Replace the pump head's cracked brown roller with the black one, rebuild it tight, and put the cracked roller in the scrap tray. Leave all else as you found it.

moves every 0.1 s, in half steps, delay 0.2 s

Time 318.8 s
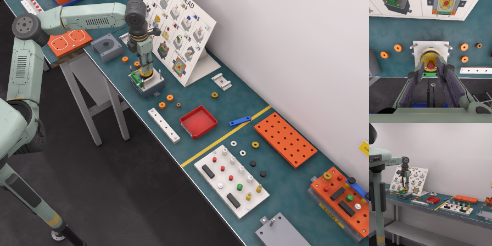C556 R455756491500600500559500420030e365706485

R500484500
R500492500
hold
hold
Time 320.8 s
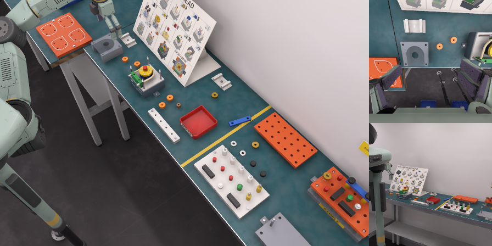C556 R417745531500600499559500419120e344708483

R479572522
R491566509
R498546502
R500530500
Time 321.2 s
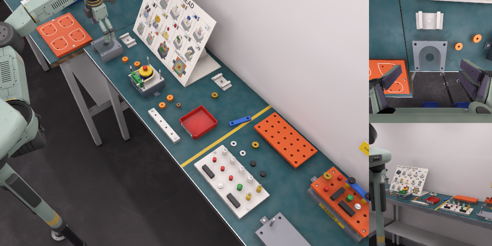C556 R408759541500600499559500419120e340715484

R500514500
hold
R500502500
hold
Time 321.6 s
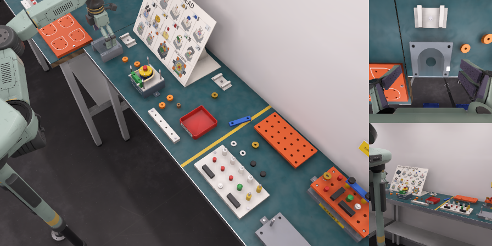C556 R408767541499600500559500419120e338719485

hold
hold
R500518498
R502536498
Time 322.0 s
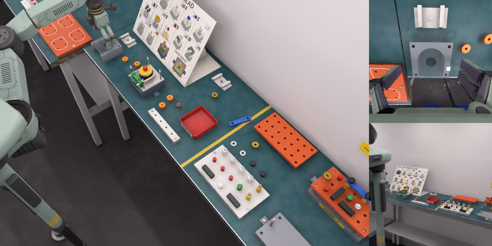C556 R407767541499600500559500419120e338719485

R502548498
R500548500
R500538500
R500526500
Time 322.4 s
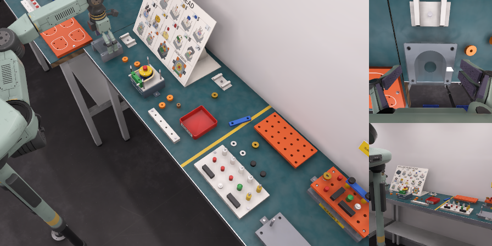C556 R408775541499600500559500419120e337722485

R500512500
hold
hold
R500500500500500500472
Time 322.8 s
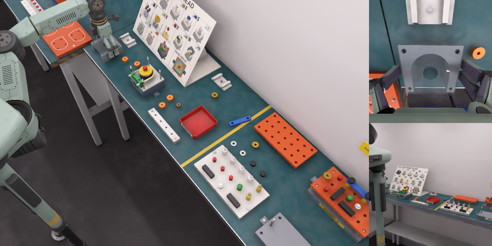C556 R408780541499600500559500419120e336725486

hold
hold
hold
hold
hold
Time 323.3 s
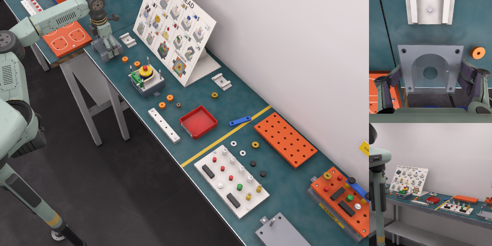C556 R408780541499600500559500419104e336725486

hold
hold
R500498500
R500482500
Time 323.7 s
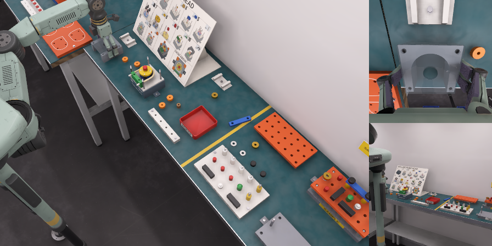C556 R408780541499600500559500419104e336725486

R500462500
R500436500
R502418500
R505408495
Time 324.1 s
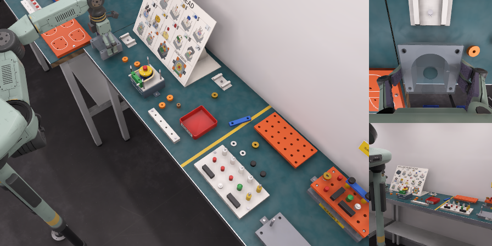C556 R408774541499600500559500419103e337723485

R512404488
R524412474
R540426457
R556448442
